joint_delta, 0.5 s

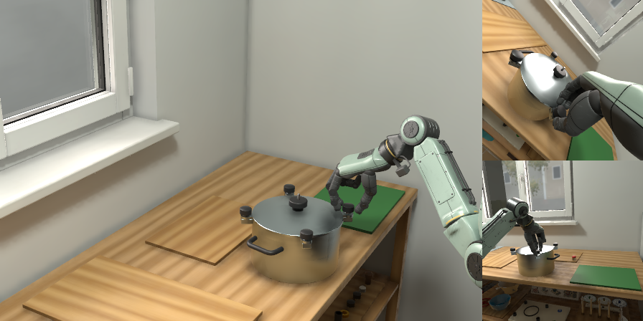R joints 20 -8 137 26 -92 -39, 470 -34 940, 15 -5 -99, 89 44 11, 31, tips 20 32 148, 31 81 150, 8 81 150, -13 48 80. Torso joints 665. Base. Camera -448 1210 1662, 67 -64 -37, -68 -73 2

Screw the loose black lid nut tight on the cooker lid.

R571598394713318165501t500500500i500500500m500500500r500500500 B500500500
